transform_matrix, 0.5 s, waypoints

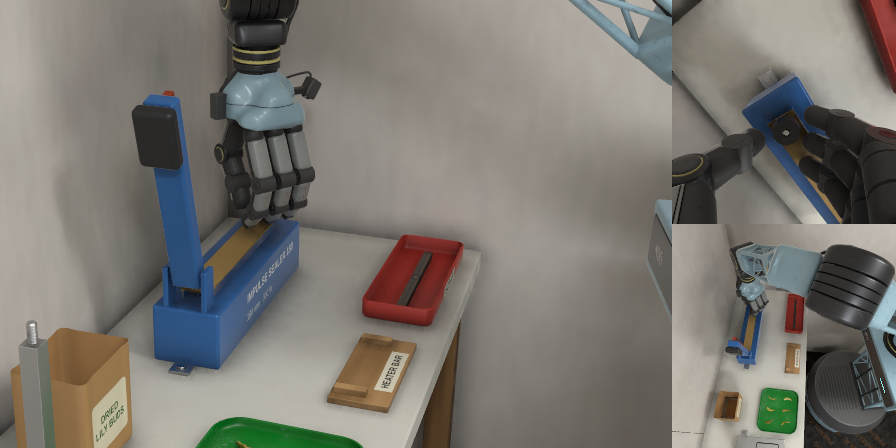R 644 -282 929, 0 0 -100, -70 71 0, 38, tips 0 -32 176, 30 28 178, 0 30 178, -30 28 178. Base. Camera 430 1016 1428, 8 -92 -37, -99 -10 3
matrix: -0.711 -0.703 -0.001 0.644 -0.703 0.711 -0.002 -0.282 0.002 -0.001 -1.000 0.929; gripper: 0.038; thumb: 0.000 -0.032 0.176; index: 0.030 0.028 0.178; middle: 0.000 0.030 0.178; ring: -0.030 0.028 0.178
base: 0.000 0.000 0.000

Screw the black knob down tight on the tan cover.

matrix: 0.136 -0.991 -0.003 0.635 -0.991 -0.136 0.004 -0.277 -0.004 0.003 -1.000 0.929; gripper: 0.036; thumb: 0.000 -0.031 0.176; index: 0.030 0.029 0.178; middle: 0.000 0.029 0.178
